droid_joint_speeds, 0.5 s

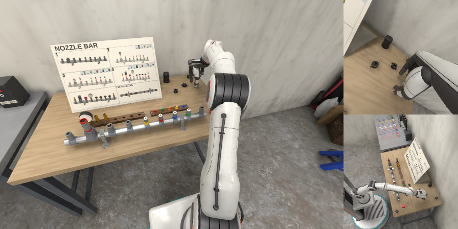R joints 24 37 63 4 55 -47, 793 -244 80, -1 0 -100, 100 -1 -1, 27, tips 21 33 177, 21 100 178, 9 62 105, -14 57 93, -30 55 84. Torso joints 347. Base. Camera 21 133 597, 69 -20 -70, -28 -96 0

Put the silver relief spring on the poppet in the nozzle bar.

[0.11, 0.41, -0.62, -0.07, 0.27, -0.13, 0.81, 0.000, 0.000, 0.000, 0.000, 0.000, 0.000, 0.000, 0.000, 0.000, 0.000, 0.000, 0.000, 0.000, 0.000, 0.000, 0.000, 0.000, 0.000, 0.000]
